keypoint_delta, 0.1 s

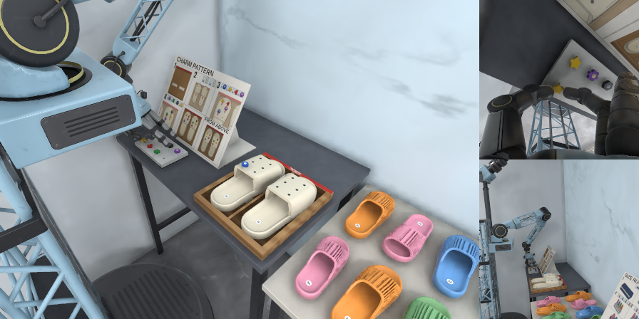R -353 587 891, 14 99 -3, 96 -14 -26, 15, tips 0 -21 158, 30 112 168, 0 17 160, -30 114 166. Camera 1399, 1 61 80, 100 -1 0

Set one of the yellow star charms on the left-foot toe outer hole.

R502486499515498496487502503t500502499i500500500m500496498r500493504
